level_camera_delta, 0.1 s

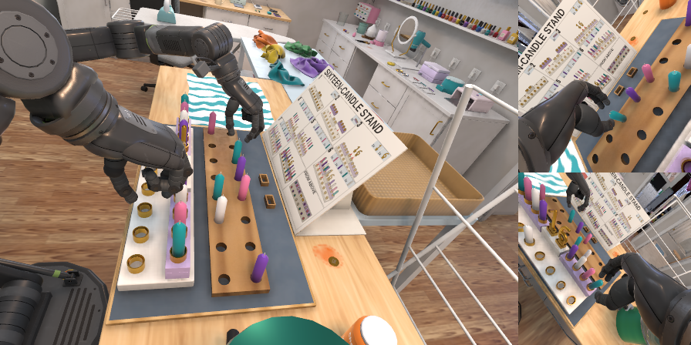R -94 292 288, 0 100 0, 82 0 57, 29, tips 15 25 124, 24 68 125, 6 69 125, -10 40 66, -22 39 60. L 32 392 635, 0 100 -1, -97 0 26, 29, tips 15 -25 125, 23 -69 126, 6 -69 126, -10 -40 66, -21 -39 60. Base. Camera 508, 13 62 77, 98 -20 0

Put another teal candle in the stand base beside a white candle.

R500500500500500500499t499501500i500500500m500499500r500500500l500500500 L500518499501500500485t500490500i500510500m500509500r500500500l500499499 B500500500
